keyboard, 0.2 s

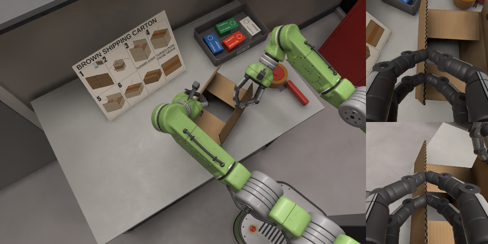R 208 933 395, -51 59 -63, -83 -14 54, 0, tips 18 -8 146, 18 5 146, -18 4 146, -18 -8 145. L 62 935 405, 34 77 55, 84 1 -54, 0, tips 18 8 145, 18 -5 146, -18 -8 145, -18 4 145. Base. Camera 2076, 2 94 33, 100 -2 0

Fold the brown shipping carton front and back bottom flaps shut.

R> a17 f8 w11 ring 0 -2 0 L> d14 f9 s11 index 0 1 -1
